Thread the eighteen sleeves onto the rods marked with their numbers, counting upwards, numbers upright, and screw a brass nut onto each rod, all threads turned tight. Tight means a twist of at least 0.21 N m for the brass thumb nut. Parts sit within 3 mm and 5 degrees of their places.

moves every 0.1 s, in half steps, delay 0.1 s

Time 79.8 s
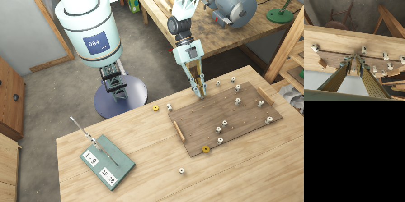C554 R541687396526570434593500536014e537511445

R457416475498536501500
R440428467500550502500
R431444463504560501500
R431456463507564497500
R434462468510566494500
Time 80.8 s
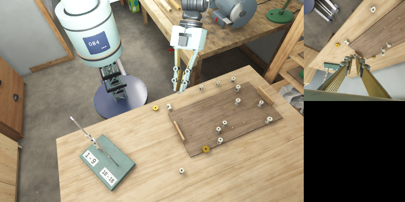C554 R512658382477580445584489447014e511474439

R456476477517558473500
R458476478515558473500
R458476478515558473500
R458476478515558471500
R458476478513556470500
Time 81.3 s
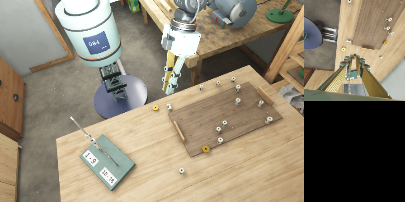C554 R500651375476593473536482408014e485460422

R458476478511556470500
R458476478509558469500
R457476475507558471500
R457474475505556470500
R456474477499556471500
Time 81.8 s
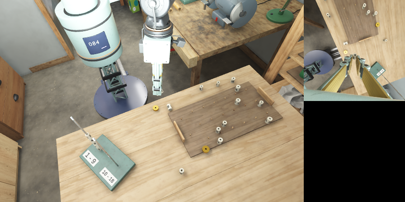C554 R488644369494599489479488403014e462450414

R456474477495556470500
R456474477490556471500
R453472474486554472500
R453470474484554472500
R451468472486554472500
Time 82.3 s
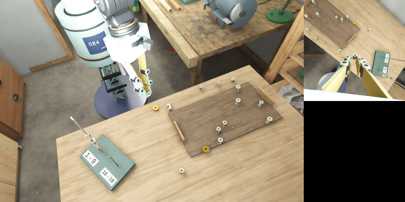C554 R477637363512597481435493425014e447443413

R448468469485554476500
R448468469484554482500
R442466468482554490500
R438466467482552496500
R438466467480552499500
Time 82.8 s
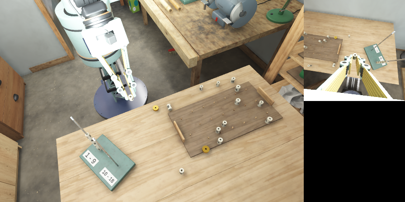C554 R462627355516589457404504471014e435437417

R434466466478552505500
R430464465478552507500
R427462462477552509500
R420462456476554513500
R414464455478554513500
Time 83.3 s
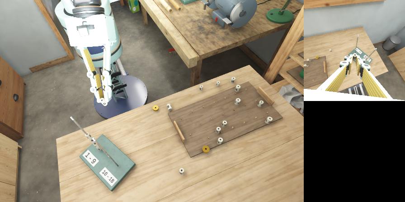C554 R442617345492580440401503516014e436435421

R418472458483546512500
R428484464487534509500
R451500474490518506500
R473514483495508505500
R492518492
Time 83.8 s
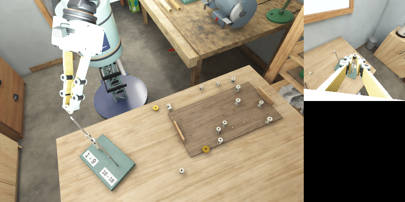C554 R423612335469572437411501545014e436438415

R500512498
hold
hold
R502502500
hold
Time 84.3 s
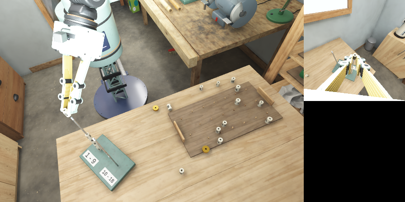C554 R423614335468571437411500545014e437440414

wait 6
R500502500
R500506500
R500510498
R500510498
R500508500
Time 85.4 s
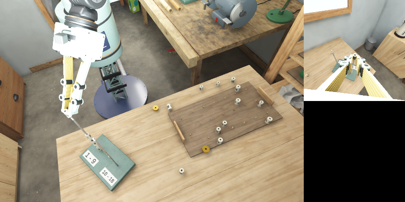C554 R423615334468571437411500545014e438440412

R500508500
R500508500
R500510500
R500508500
R500510500
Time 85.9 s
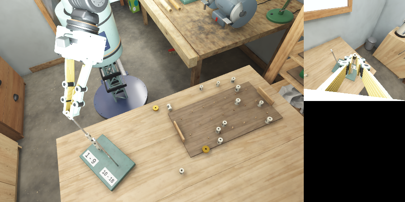C554 R423618334468571437411500545014e439443410

R500508500
hold
hold
R500506500
R500516500
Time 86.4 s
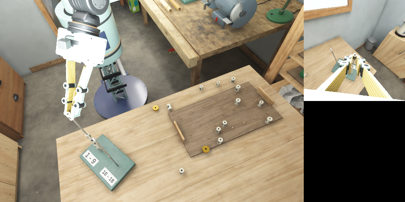C554 R423619334468571437411500545014e440444408

R500532500
R500546500
R500562500
R500568500
R500572500
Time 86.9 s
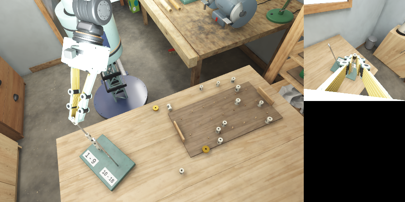C554 R423631335468571437411500545015e446455396

R500572500
R500562500
R500554500
R500538498
R500526498
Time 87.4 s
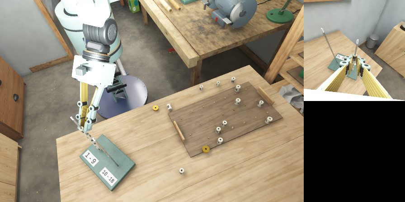C554 R423647335469570436411501545014e452471384

R500514500
R500506500500498500500
hold
hold
hold
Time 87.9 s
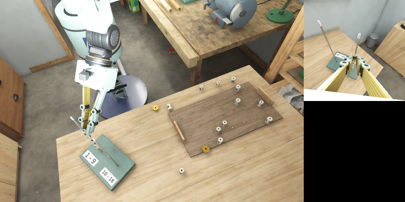C554 R423650334468571437411500545014e453472383

hold
R500500500500500500513
hold
hold
hold
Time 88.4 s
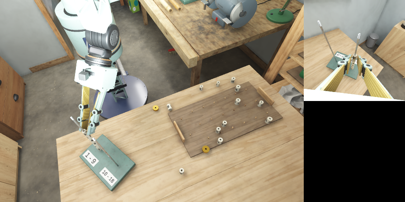C554 R423650334468571437411500545027e452472383

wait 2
R504500507
R510500519
R520500538
R531500551500498500500
R555502552500494500500
